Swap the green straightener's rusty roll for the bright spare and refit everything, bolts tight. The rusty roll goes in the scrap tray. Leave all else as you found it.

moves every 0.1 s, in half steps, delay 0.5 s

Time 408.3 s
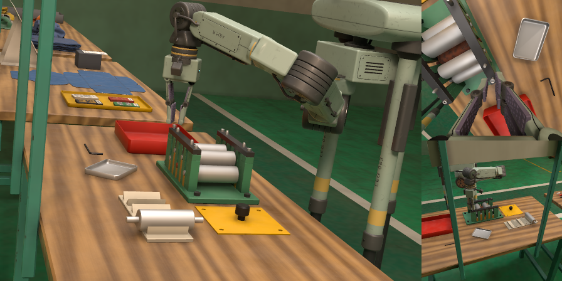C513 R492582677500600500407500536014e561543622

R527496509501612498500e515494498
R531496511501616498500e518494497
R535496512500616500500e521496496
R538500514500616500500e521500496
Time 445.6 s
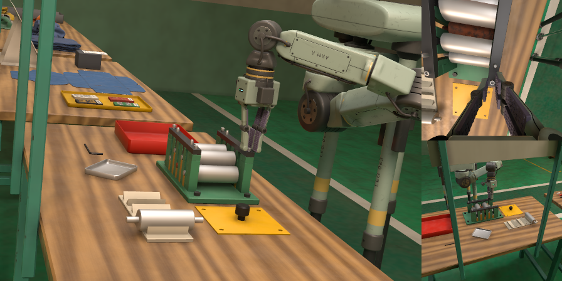C513 R536586641500600499597500523014e623545625

R501500498500622500500e497516493
R502500501500622500500e494514494
R502500501500614500500e492522490
R500500500498572499500
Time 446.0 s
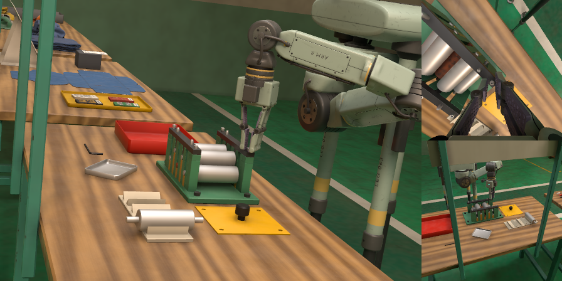C513 R536586641500600500579500438014e623545624

R500500500500528500500
hold
hold
R500500500500450500493
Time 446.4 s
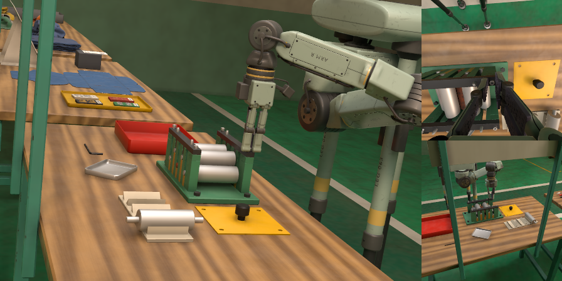C513 R537586641500600500504500400014e622549623

R498500499500402500500e515444525
R498500499500382500500
R498500499500380500500
R499500497500378500500e510460522
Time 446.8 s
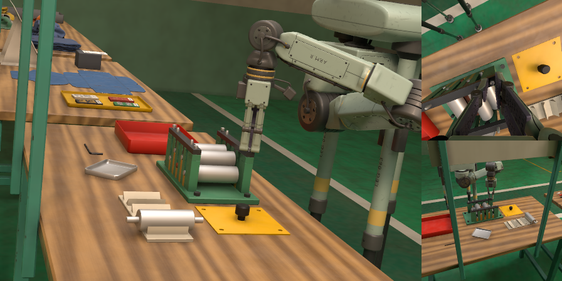C513 R537586641500600500491500400014e621550622

R501500498500378500500e503490507
R501500498500378500500e500502500
R501500498500382500500e503496502
R501500498500380500500e502498501
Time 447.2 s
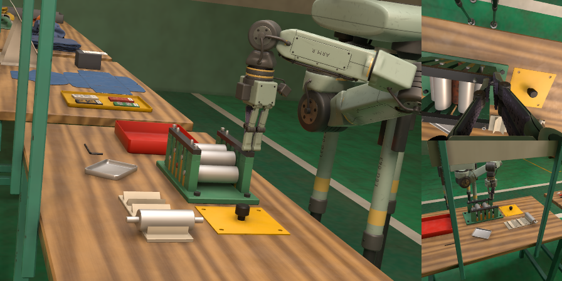C513 R536586641500600500564500423006e625538628

R501500498500380500500e500508496
R501500498500378500500e501506498
R501500498498378499500e502494504
R503500499498378499500e503496502
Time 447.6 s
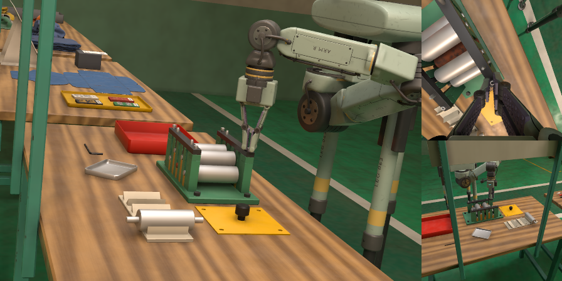C513 R536586641500600500600500500006e625536629

R503500499499382502500e500510496
R503500499499380502500e501506498
R502500501500378500500e502494504
R502500501500378500500e501496503
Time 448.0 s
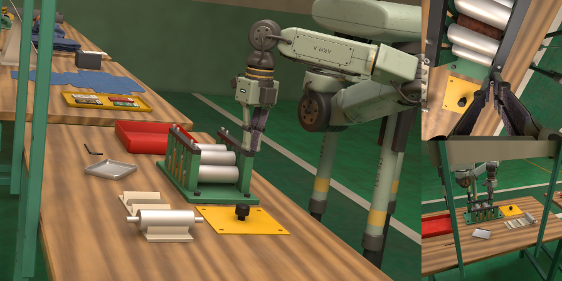C513 R536586641500600500564500577006e625536629

R502500501500378500500e502500501
R500500500500380500500e501502498
R500500500500378500500e502498501
R500500500500380500500e500500500
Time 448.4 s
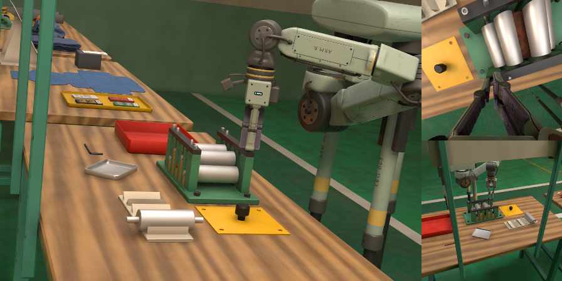C513 R537586641500600500482500598005e625537629

R500500500500380500500e500500500
R500500500499380502500e499504497
R500500500499378502500e502498501
R500500500500378500500e500498500
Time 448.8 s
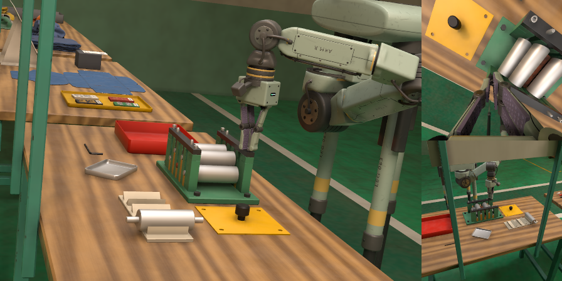C513 R537586641500600500413500549005e626537629

R498500499500384500500e497498501
R498500499500416500500e498506496
R498500499500458500508
R501500498500528500500e492526486
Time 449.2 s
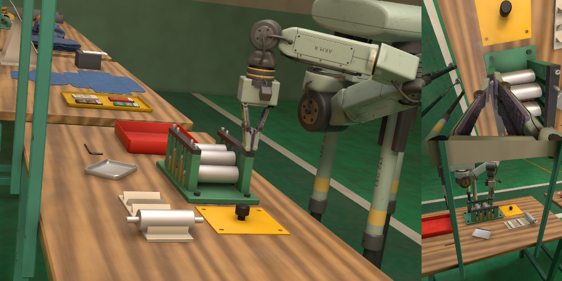C513 R537586641500600500406500465005e626537629

R501500498500588500500
R501500498500616500500e487542478
R499500497500622500500e493522489
R499500497500622500500e494510494
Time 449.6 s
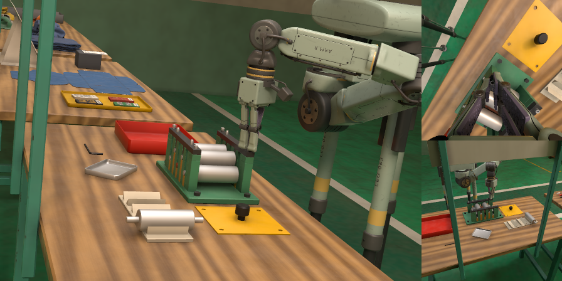C513 R537586641500600500443500418005e625537629

R501500498500624500500e500500500
R500500500500622500500e504490505
R500500500500624500500e501496503
R498500499500622500500e499504497
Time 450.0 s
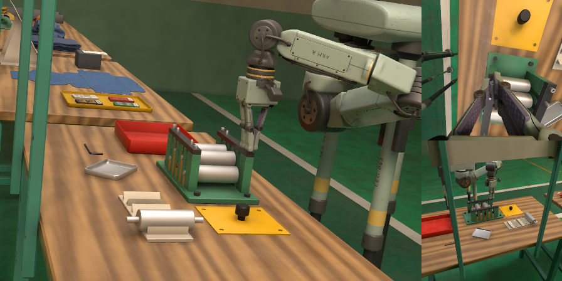C513 R537586641500600500403500477007e623545625

R498502499500624500500e500500500
R500500500500624500500e500498500
R500500500500624500500e499506497
R498500499500622500500e498502499
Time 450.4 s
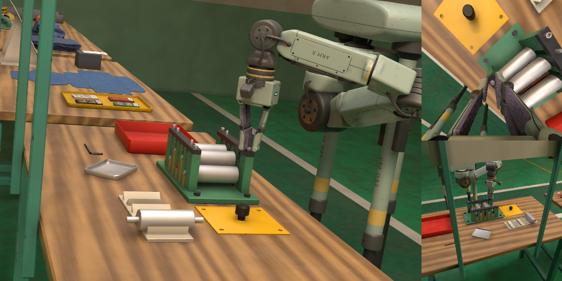C513 R537586641500600500421500561014e623544625

R497500501500624500500e499496502
R499500502500620500500e501492503
R500500500500620500500e498500499
R500500500500624500500e500500500
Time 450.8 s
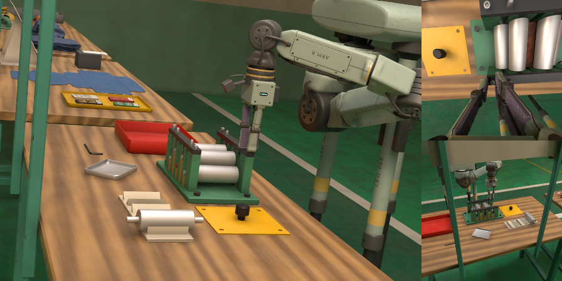C513 R537586641500600500498500600014e623545624

R499500502500624500500e499498502
R499500502500622500500e498502499
R500500500500624500500e497504498
R500500500500622500500e500500500
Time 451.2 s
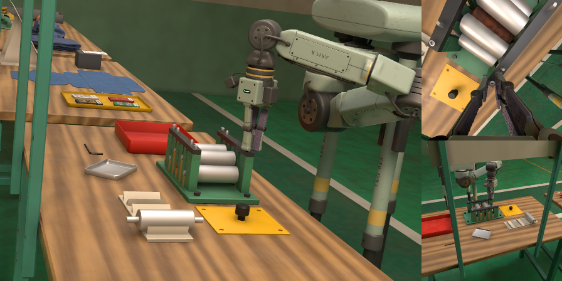C513 R536586641500600500576500565014e623544625

R502500501498624499500e498502499
R502500501498624499500e499506497
R502500501500622500500e500502500
R500500500501624498500e495514492
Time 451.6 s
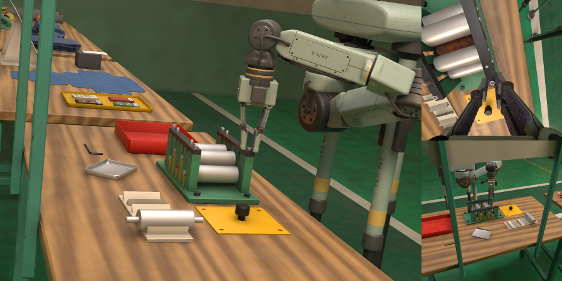C513 R536586641500600500598500481014e623545624

R500500500501612498500
R500500500500572500500
R500500500500528500500
hold
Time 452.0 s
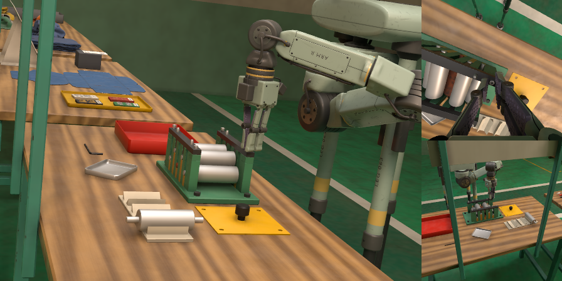C513 R536586641500600500545500411014e623546624

hold
R500502500500452500493e512468514
R500500500500402500500
R500498500500380500500
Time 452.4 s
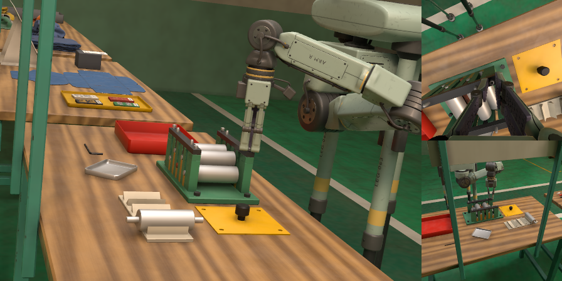C513 R537586641500600500493500400014e621552621

R498500499499378502500e521432536
R499500497499380502500e512454526
R501500498500378500500e504486509
R501500498500382500497e501498503
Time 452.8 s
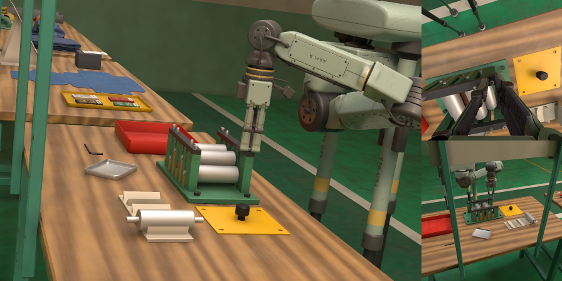C513 R537586641500600500525500403009e622546624

R501500498500382500500e501496503
R501500498500382500500e500500500
R501500498500378500500e500508496
R501500498500378500500e502498501
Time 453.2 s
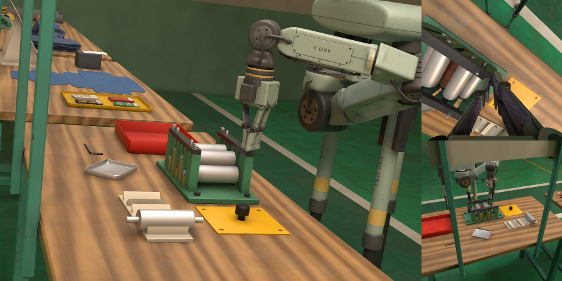C513 R536586641500600500591500459006e625537629

R503500499500380500500e501496503
R503500499500378500500e502500501
R503500499500382500500e501498503
R502500501500382500500e502498501
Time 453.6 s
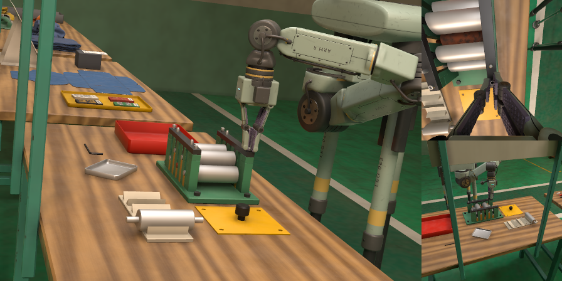C513 R536586641500600500591500542005e625537629

R502500501498382499500e501502498
R502500501500380500500e499506497
R502500501500380500500e502500501
R502500501500380500500e502498501
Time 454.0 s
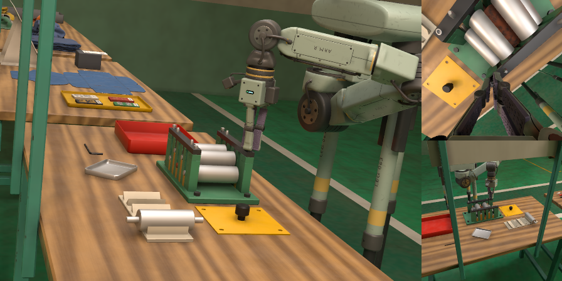C513 R536586641500600500525500597004e625536629

R500500500500382500500e500500500
R500500500500382500500e499504497
R500500500500382500500e499498502
R499500502498378499500e499496502
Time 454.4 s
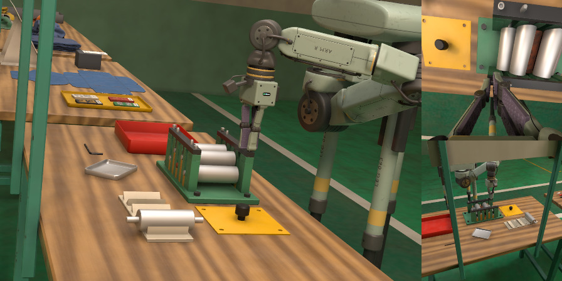C513 R537586641500600500442500581004e626537629

R500500500498378499500e498500499
R498500499500378500500e498504496
R498500499499386502500e502492504
R498500499500416500500e501494503
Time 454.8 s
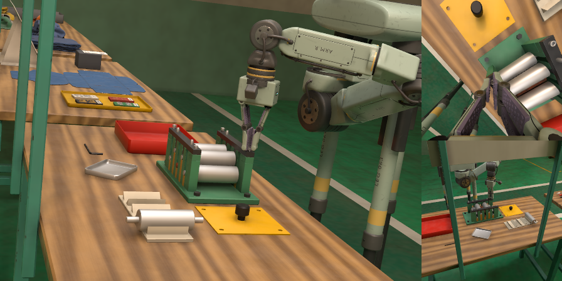C513 R537586641500600500400500508004e626537629

R498500499500458500508
R499500497500526500500
R501500498500588500500e487554471
R500500500500616500500e485556470
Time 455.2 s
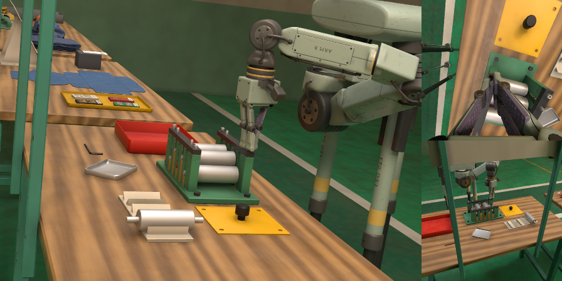C513 R537585641500600500428500430004e626536629

R498500499500624500500e490534482
R500500500498624499500e498506496
R501500498498622499500e499496502
R501500498500622500500e502492504
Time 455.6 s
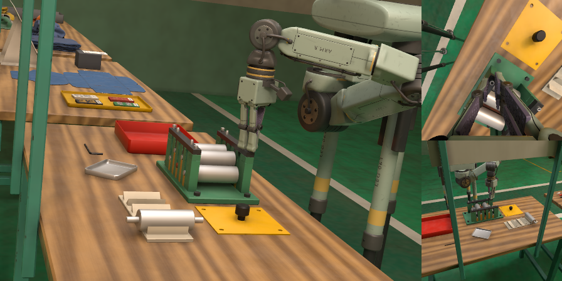C513 R537585641500600500421500438014e625541627

R500500500500624500500e500500500
R500500500500622500500e500500500
R498500499500624500500e497498501
R498500499500624500500e497504498
